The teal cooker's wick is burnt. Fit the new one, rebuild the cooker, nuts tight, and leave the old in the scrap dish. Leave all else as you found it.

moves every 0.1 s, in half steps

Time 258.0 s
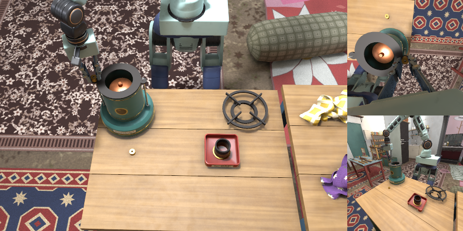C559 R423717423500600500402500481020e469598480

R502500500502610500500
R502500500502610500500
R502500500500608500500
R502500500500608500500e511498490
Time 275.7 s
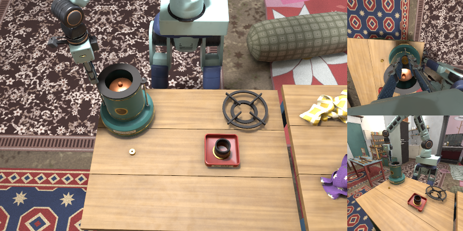C559 R422717423500600500482500598020e476597472

R502500500502608500500
R502500500502608500500
R502500499502608500500
R502500499502606500500
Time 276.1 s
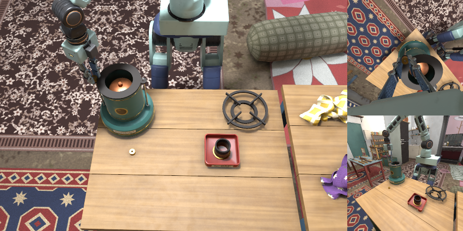C559 R422717423500600500559500581020e479598469

R502500499500608500500
R502500499500608500500e511502488
R502500499500608500500
R502500499500606500500
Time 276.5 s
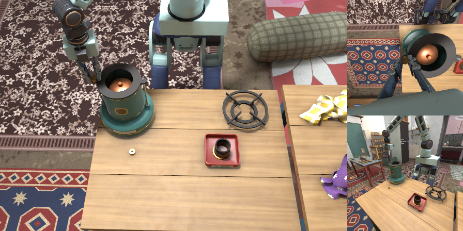C559 R422717423500600500599500511020e482598466

R502500499500588500500
R502500499500568500500
R502500499500552500500
R502500499500544500500
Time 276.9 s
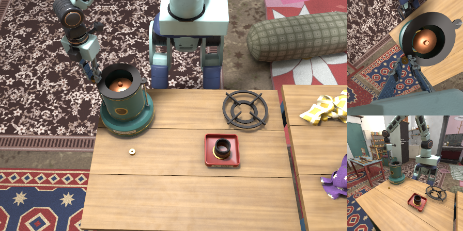C559 R422717423500600500590500457020e485599463

R502500499500538500500
R502500499500538500500
R502500499500540500500
R502500499500540500500
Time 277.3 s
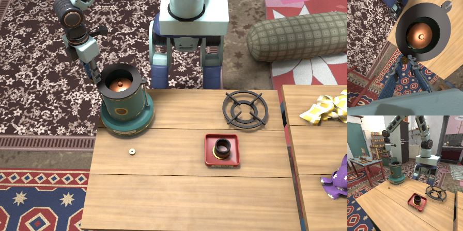C559 R422717423500600500576500435020e486599461

R502500499500538500500
R502500499500536500500e518510476
R502502499500528498500e524514469
R502502499500518498500e521514472
